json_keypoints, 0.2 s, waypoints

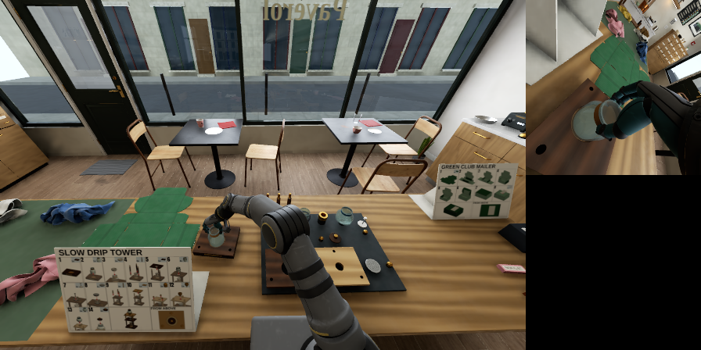R 492 368 897, 2 -2 -100, 17 99 -1, 42, tips 13 12 105, 20 66 105, 5 67 105. Base. Head -1 38. Camera 26 159 1575, 79 -1 -61, -1 -100 0
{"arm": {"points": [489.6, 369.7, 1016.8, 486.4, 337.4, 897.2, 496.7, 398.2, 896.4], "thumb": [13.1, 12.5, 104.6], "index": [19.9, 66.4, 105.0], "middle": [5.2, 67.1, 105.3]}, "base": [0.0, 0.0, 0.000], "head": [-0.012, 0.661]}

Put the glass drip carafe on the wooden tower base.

{"arm": {"points": [489.7, 369.5, 1015.6, 484.8, 327.8, 896.2, 498.2, 407.3, 895.1], "thumb": [13.0, 2.2, 104.6], "index": [20.1, 75.8, 105.1], "middle": [5.2, 75.9, 105.3]}, "base": [0.7, 0.7, -0.001]}
